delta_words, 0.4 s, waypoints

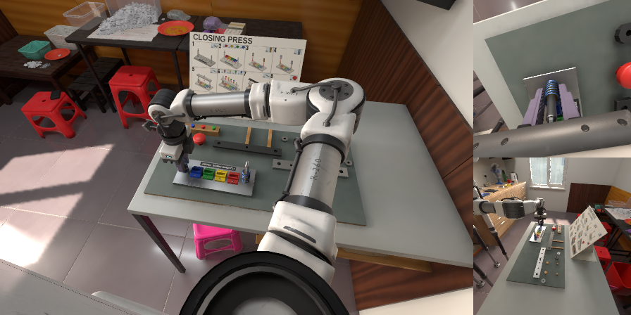R -166 557 419, 0 100 0, 19 0 98, 25. Base. Camera 1414, 0 78 63, 100 0 0

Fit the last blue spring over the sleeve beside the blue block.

R right 0 tipaway 0 open 10 B500500500
